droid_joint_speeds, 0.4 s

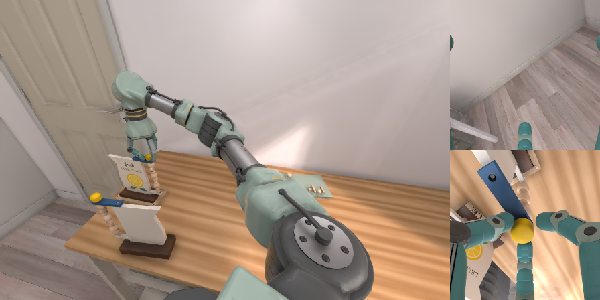R joints 89 40 -65 68 139 -148 -147, 587 -343 1013, 0 0 -100, -60 -80 0, 27, tips 0 -21 146, 18 11 147, -19 11 147. L joints 3 71 63 133 -137 106 -95, 379 488 1233, 97 4 -25, 6 -100 4, 142, tips 0 82 147, 71 -41 147, -71 -41 147. Torso joints 316. Base. Head -56 33. Camera 75 -73 1371, 47 -70 -54, -83 -56 0

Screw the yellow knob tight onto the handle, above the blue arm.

[0.00, -0.01, 0.01, -0.01, -0.01, 0.00, -0.01, 0.87, 0.000, -0.008, 0.001, -0.014, -0.009, 0.002, 0.008, -0.004, 0.000, 0.00, 0.00, 0.00, 0.00, 0.00, 0.00, 0.00, 0.00, 0.000, 0.000, 0.000, 0.000, 0.000, 0.000, 0.000, 0.000, 0.000, 0.000, 0.000, 0.000, 0.000, 0.00, 0.00]
